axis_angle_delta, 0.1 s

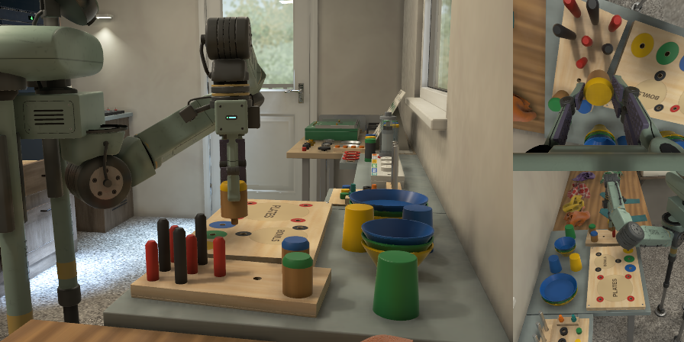R 504 -207 163, 1 -1 -100, 0 100 -1, 44. Base. Camera 501 -1107 351, 5 98 -18, 100 -5 -1

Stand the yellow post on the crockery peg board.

position: -2.6 4.7 0.6; rotation: 0.69 0.73 0.01 0.7; gripper: 3.5
base: 0.0 0.0 0.0
